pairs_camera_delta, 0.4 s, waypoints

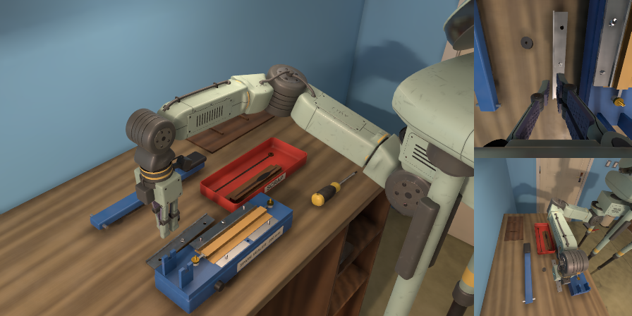R -155 142 1039, 1 78 63, 76 40 -52, 12. Base. Camera 793, 4 -82 -57

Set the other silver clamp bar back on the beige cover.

position x=+1 y=+40 z=+29 | base forward=+0 left=+0 turn_left=+0.0
